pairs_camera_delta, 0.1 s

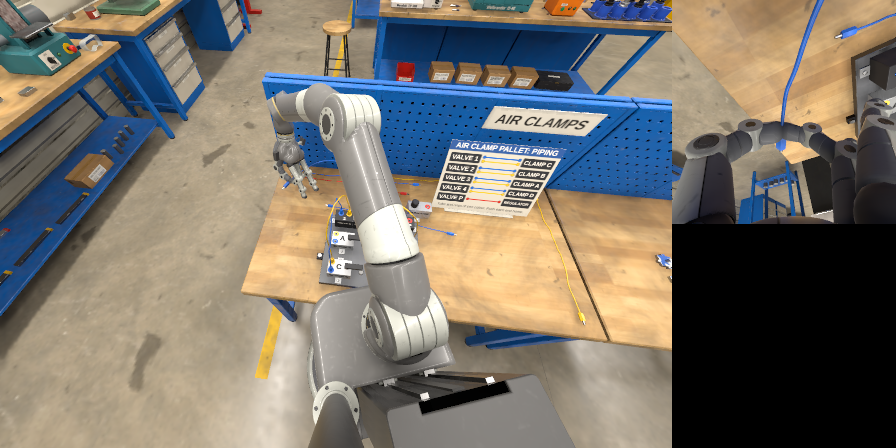R -183 -170 951, -4 73 69, 82 41 -39, 0, tips 0 -12 157, 30 104 173, 0 5 160, -30 94 176. Base. Camera 890, 0 -52 -85

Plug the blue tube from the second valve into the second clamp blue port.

position x=+6 y=-16 z=-60 rotation rx=-3.5 ry=-4.2 rz=-6.8 thumb thumb_x=+0 thumb_y=+20 thumb_z=-13 index index_x=+0 index_y=+2 index_z=-1 middle middle_x=+0 middle_y=-31 middle_z=-26 ring ring_x=+0 ring_y=+0 ring_z=+0 | base forward=+0 left=+0 turn_left=+0.0
